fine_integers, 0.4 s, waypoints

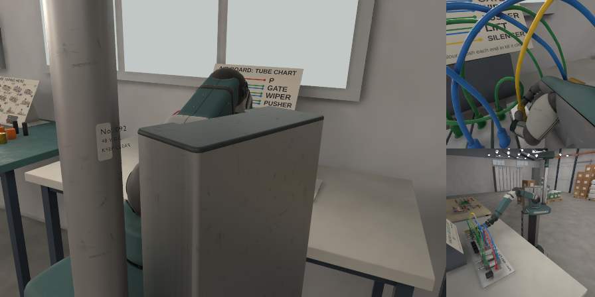R 430 -707 66, 71 -28 -65, -33 -94 4, 1, tips 18 35 106, 18 57 108, 7 45 63. Base. Camera -344 308 502, 64 -71 -29, -73 -68 4
42951,-70701,6600,26647,-4364,12267,118,1760,3458,10564,1844,5681,10808,658,4471,6283,0,0,0

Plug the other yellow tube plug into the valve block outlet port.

43001,-70615,5103,26699,-4354,12278,0,1997,5246,9573,2236,3967,9708,655,4469,6293,8,0,3
